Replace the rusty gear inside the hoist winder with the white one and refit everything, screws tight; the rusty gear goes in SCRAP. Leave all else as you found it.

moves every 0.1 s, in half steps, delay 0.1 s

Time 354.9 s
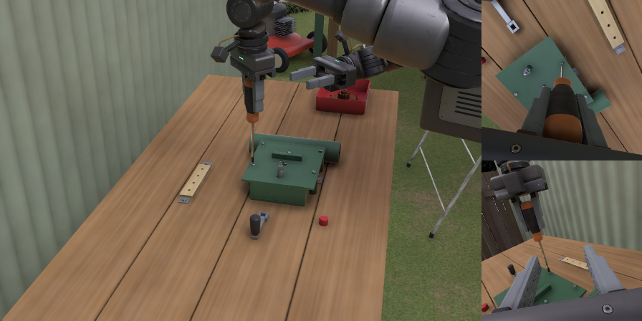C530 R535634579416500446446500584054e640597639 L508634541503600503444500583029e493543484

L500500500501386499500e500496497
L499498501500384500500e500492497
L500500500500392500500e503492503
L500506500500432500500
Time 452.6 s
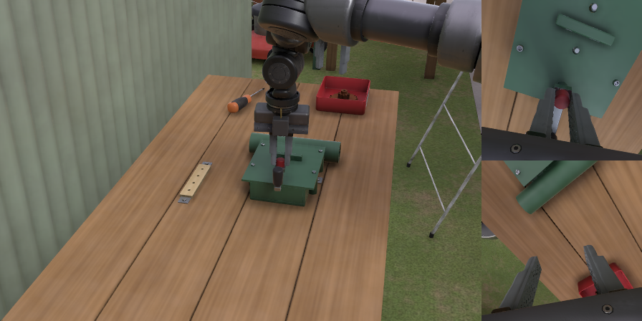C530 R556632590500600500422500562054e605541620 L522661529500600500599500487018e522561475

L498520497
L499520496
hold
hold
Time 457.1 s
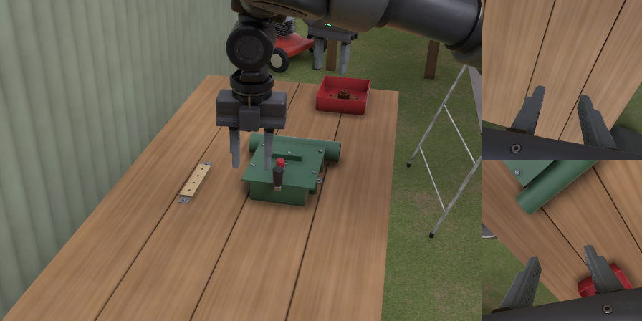C530 R555632590500600500422500562054e605541620 L506629470500600500599500488042e515535415

hold
hold
hold
hold
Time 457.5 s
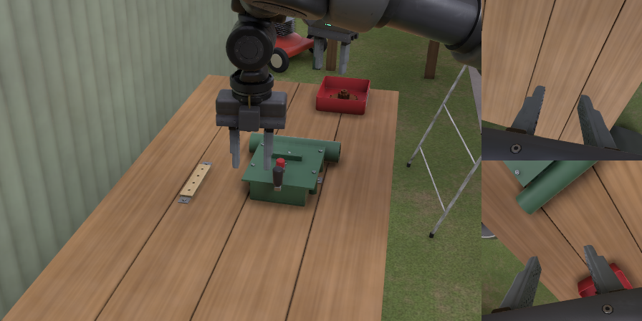C530 R555632590500600500422500562054e605541620 L506629470500600500599500488042e515535415

done
